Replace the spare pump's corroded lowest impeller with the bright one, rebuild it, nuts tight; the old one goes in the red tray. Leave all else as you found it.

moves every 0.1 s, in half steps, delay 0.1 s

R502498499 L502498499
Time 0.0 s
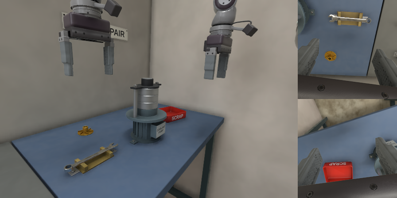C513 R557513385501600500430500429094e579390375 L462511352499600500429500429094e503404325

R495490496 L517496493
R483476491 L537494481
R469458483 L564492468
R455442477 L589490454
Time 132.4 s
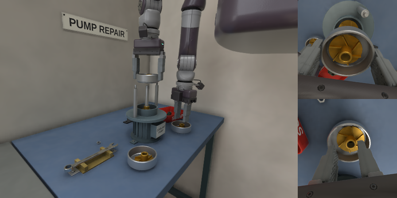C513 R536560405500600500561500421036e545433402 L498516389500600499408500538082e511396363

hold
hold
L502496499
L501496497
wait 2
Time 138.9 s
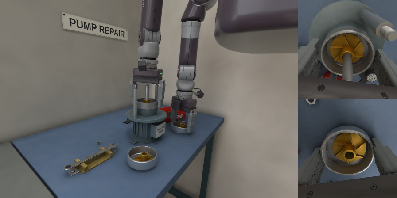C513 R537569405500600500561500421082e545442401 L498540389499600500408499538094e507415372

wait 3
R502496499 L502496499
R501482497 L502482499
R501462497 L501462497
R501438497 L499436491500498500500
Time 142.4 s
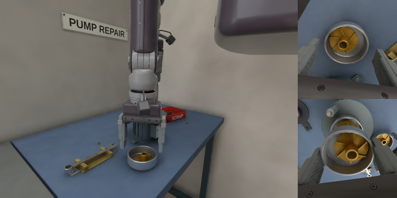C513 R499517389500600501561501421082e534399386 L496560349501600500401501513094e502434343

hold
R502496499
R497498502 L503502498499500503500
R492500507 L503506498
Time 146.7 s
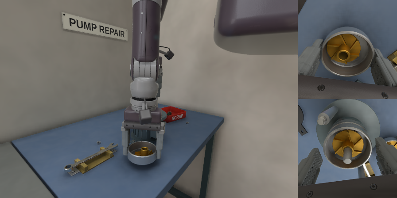C513 R499529390499600501560501420094e528409387 L497563349500600500401500513082e504438342

R491450544500524500500 L502398503500502500500
R484468569500534500500 L501396506500506500500
R475496593500550500500 L501398513498510501500
R471520606500564500500 L501400522498512501500
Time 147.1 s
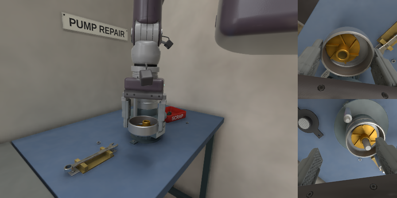C513 R496520401499600500541500409094e532402392 L497542350499600501401499516082e504418343

R473540601500566500500 L502410531499512498500
R477552589500566500500 L504418535499510498500
R483552567503554501500 L503438533500510500500
R491542540503538501500 L504462528
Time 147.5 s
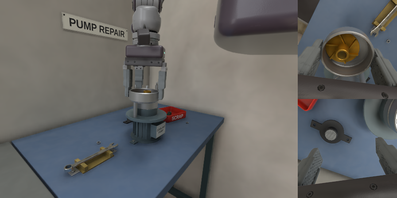C513 R490529421500600499494499400094e528413406 L497523357499600500403499524082e504399348

R495534524501528502500 L505476520500504500500
R495530519501524502500 L503478521500504500500
R496532521501522502500 L505478520502504499500
R494532522501522502500 L506480522502504499500
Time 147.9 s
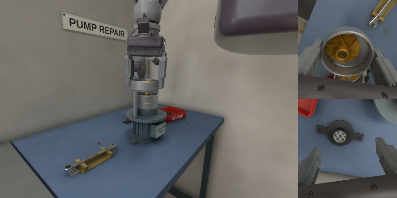C513 R488537427500600500473500404094e526422410 L497518362499600500404499527082e504392353

R494546522500530500500 L505478536501506497500
R494578526500542500500 L507476565501510497500
R495594524501544502500 L507482588502510499500
R497580515501532502500 L504494595500510500500
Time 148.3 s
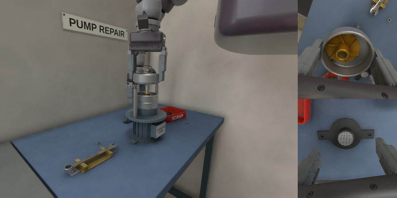C513 R486550432500600500449500414094e524434414 L498514372500600500406500533082e507390355

R499550505501518502500 L504504583502508499500
R502522499501508502500 L503508561503504501500
L502506536503502501500
L502500515
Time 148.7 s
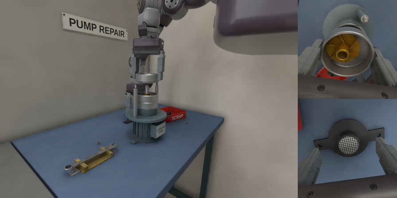C513 R486560434500600500439500421094e524446416 L498516388500600499407500537082e511395362

R501496497
hold
hold
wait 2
R501498497
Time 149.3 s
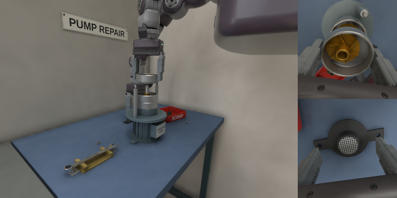C513 R486560434500600500439500420094e524446415 L498516389500600500407500537082e511396363

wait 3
R501518497500500500472 L496498500
R501540497 L490502503499500503500
R501542497
R499530498500498500500 L498498501
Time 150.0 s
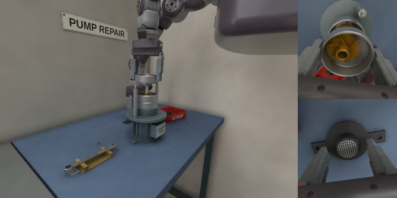C513 R486564434500600500439500420066e524451415 L497517390499600500407499537082e510397363

R501514497 L502502499
L502510496
L502514496
L501516497
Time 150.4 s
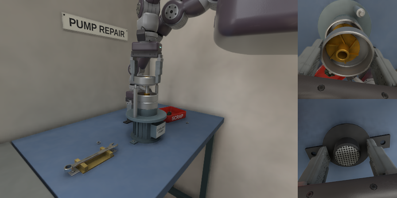C513 R486569434500600500440500420066e524455415 L496519390499600500407499537082e510398364

L502514496
L506514494
L508514493
L508516493
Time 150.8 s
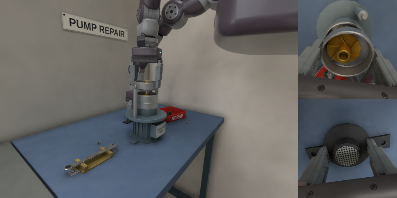C513 R486569434500600500440500420066e524455415 L497523390499600500407499537082e509401366

L506512494
L502506496
L501502497
L501502497
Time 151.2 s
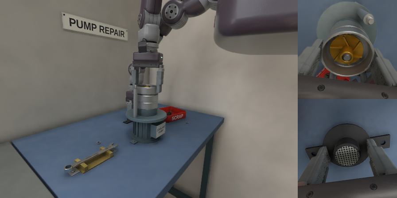C513 R486569434500600500440500420066e524455415 L498527389499600500407499537082e509404368

L501502497
L502502499
L501502497
hold
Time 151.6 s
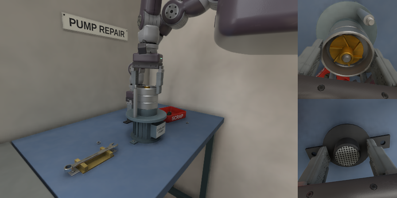C513 R486569433500600500440500420066e524455415 L498527389499600500407499537082e508404368

hold
L502496499500500500500
hold
hold
L501496497
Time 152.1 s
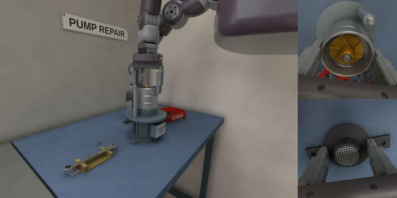C513 R486569434500600500440500420066e524455415 L497527389499600500407499537082e508404368

hold
L502496499
hold
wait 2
R502498499502500499463 L501498497500500500512
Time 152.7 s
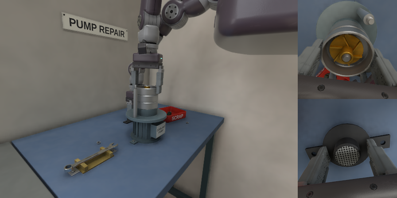C513 R486569434500600500440500420066e524455415 L498527389499600500407499537082e508404368

hold
R501498497500500500500
hold
hold
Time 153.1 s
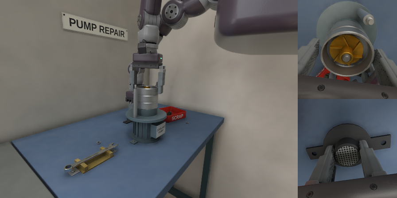C513 R486569433500600500440500420042e524456415 L497527389499600500407499537094e508404368

hold
hold
hold
L503498498
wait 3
R502478499 L502482496
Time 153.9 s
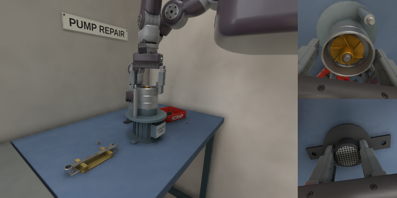C513 R486569433500600500440500420042e524456415 L498527389499600500407499537094e508404368

R502456499 L500464496
R501426495 L494448494500492500500
R503404489 L485440490500484500500
R505390481 L467450482500472500500
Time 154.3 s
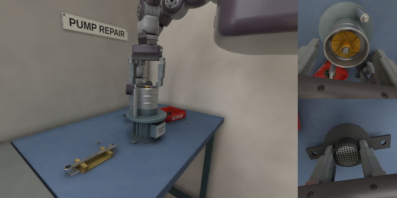C513 R486557433500600500440500420042e523446415 L497519389499600500406499533094e509399365

R508388474 L444468475500462500500
R510390462 L418494466500444500500
R515394450499502498500 L401516460500428500500
R519404433 L399540456500418500500
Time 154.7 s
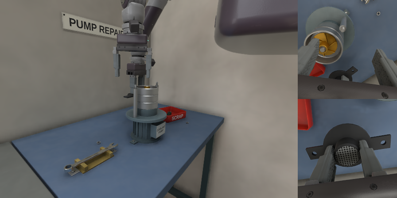C513 R488534427499600501440500420042e526424411 L483514383500600500400500499094e503395357

R524416422 L404558458501416502500
R527432411 L419576463499418503500
R529444402 L432590470499422503500
R531462397 L453604478501436502500
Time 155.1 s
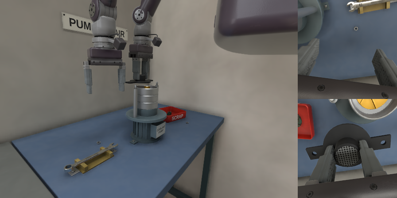C513 R492518410499600501439500421042e532405400 L463528374500600500419500442094e487406354

R532476399 L474612487501452502500
R527490418 L490616494501474502500
R520496442 L499612498501492502500
R511500471 L504590500
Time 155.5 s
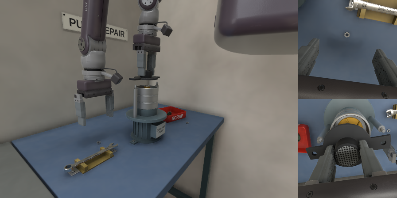C513 R498513391500600501439501421042e536397388 L458552372501600500439501421094e477427356

L505562501
R503498498 L504532502
L503510501
hold
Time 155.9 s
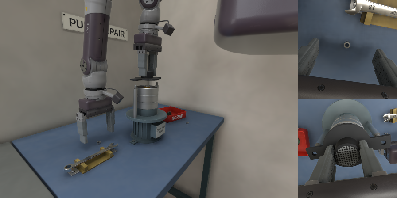C513 R499514389500600500439500421042e536397386 L458564372501600500439500421094e476441357

hold
hold
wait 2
R503500501 L501498502
hold
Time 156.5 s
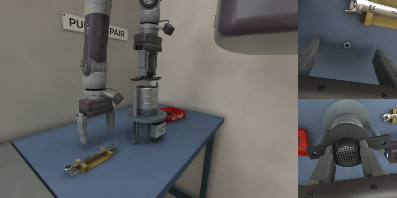C513 R499514389500600500439500421042e536397386 L458564372500600500439500421094e476441357

L503498501
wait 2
L502500499500498500460
L502506499498494501460
R503500501 L502508499498494501460
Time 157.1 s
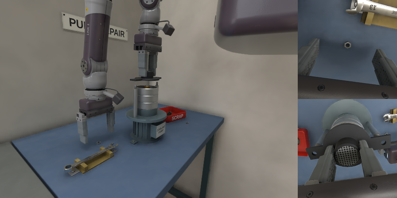C513 R499514389500600500439500421042e536397386 L458564372500600500439500420094e476441358

L502510499500494500462
R503502501 L502510499500492500500
L502510499501492502500
R504500500 L503508501501494502500
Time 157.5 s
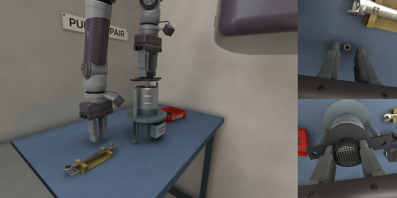C513 R499514389500600500439500421042e536397386 L458566372500600500444500417026e476444358

R504502500 L503508498500494500500
R503506501 L503510498500492500500
R502508499 L502510499500492500500
R502508499 L502508499
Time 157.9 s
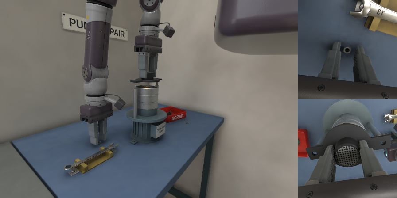C513 R499515389500600500439500421042e535398386 L458569372500600500448500414026e476446358

R502508499 L502504499500498500500
R502508499
R502510499
R503510501
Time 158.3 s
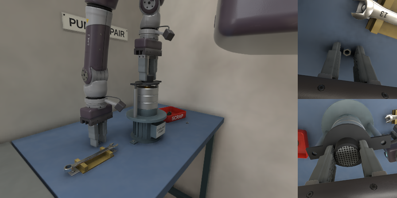C513 R499517389500600500439500421042e534399386 L458570372500600500450500413026e476447358

R503508501
R502506499
R502506499
hold
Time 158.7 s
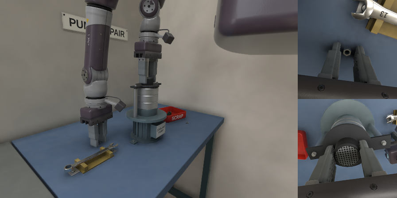C513 R499520389500600500439500421042e533401386 L458570372500600500450500413026e476447358

hold
R503498501500500500524 L503498501500500500474
hold
hold
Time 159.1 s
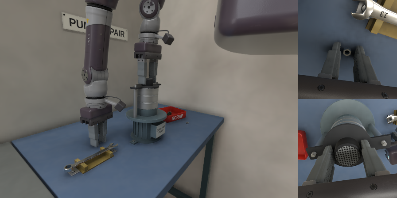C513 R499520389501600501439501420063e533401386 L458570372500600500450500413026e476447358

R503500498
hold
hold
hold
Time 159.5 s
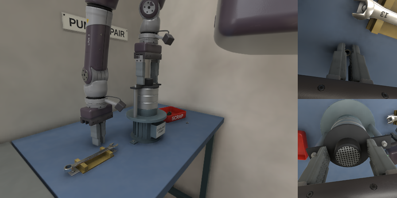C513 R499520389501600501439501421066e533402386 L458570372500600500450500413011e476447358

R502474499 L502478499
R503452501 L502454499501496502500
R510446506500496500500 L503424501500474500500
R520454511500494500500 L505404501498450501500
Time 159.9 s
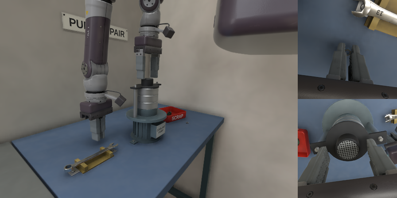C513 R499514389500600501440501420066e535398386 L458564372500600500453500412011e476442358

R541474527500490500500 L508394502498426501500
R562502543500486500500 L514396501499408498500
R580530555500480500500 L520402502499400498500
R589550562500474500500 L524408505499398498500
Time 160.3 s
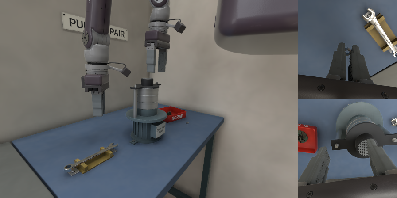C513 R509511396500600500447500415066e542392389 L460542372499600500510500400011e479422356

R591566563500468500500 L531414505500398500500
R588574560502466499500 L540418505500398500500
R584580558502464499500 L551424508499398498500
R581586553500464500500 L563432510499400498500
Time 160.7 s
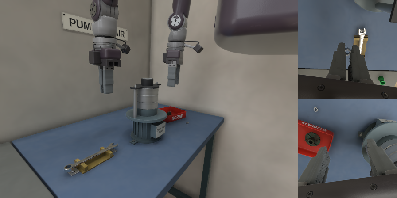C513 R528526410500600500468500405066e542398402 L467524374499600500575501434011e487405354

R575592551500466500500e496584585 L578446511499406498500
R567596549500468500500e505594585 L588460512500414500500
R557602543503470501500 L578478511500436500500
R548606532503474501500 L558494508499460498500
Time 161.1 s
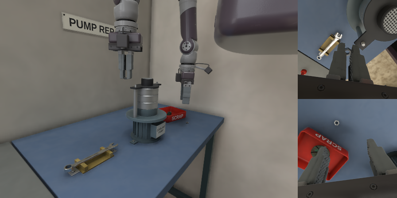C513 R543546420500600498493498400066e541416420 L483514376499600500600501494011e499394353

R529588518503484501500 L532500503501482497500
R513564506503490501500 L511500498
R504534500 L501500497500498500500
hold
